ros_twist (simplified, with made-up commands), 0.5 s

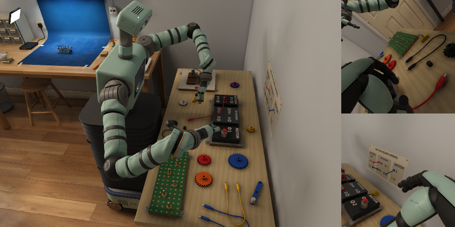R 471 -369 256, -2 62 -78, 88 39 28, 81, tips 13 -10 103, 18 89 104, 3 90 105. L 433 14 110, 0 -16 -99, 9 98 -16, 14, tips 14 -21 91, 15 -58 92, 5 -37 62. Base. Camera 494 -1025 907, -17 75 -64, 98 17 -6

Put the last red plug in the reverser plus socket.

right_twist: {linear: {x: 0.000, y: 0.000, z: 0.000}, angular: {x: 0.00, y: 0.00, z: 0.00}}
right_gripper: {position: 0.081}
right_thumb: {thumb_x: 0.000, thumb_y: 0.000, thumb_z: 0.000}
right_index: {index_x: 0.000, index_y: 0.000, index_z: 0.000}
right_middle: {middle_x: 0.000, middle_y: 0.000, middle_z: 0.000}
left_twist: {linear: {x: -0.044, y: -0.046, z: -0.076}, angular: {x: 0.15, y: 0.63, z: 0.33}}
left_gripper: {position: 0.014}
left_thumb: {thumb_x: 0.000, thumb_y: 0.000, thumb_z: 0.000}
left_index: {index_x: 0.000, index_y: 0.000, index_z: 0.000}
left_middle: {middle_x: 0.000, middle_y: 0.000, middle_z: 0.000}
cmd_vel: {linear: {x: 0.000, y: 0.000}, angular: {z: 0.000}}
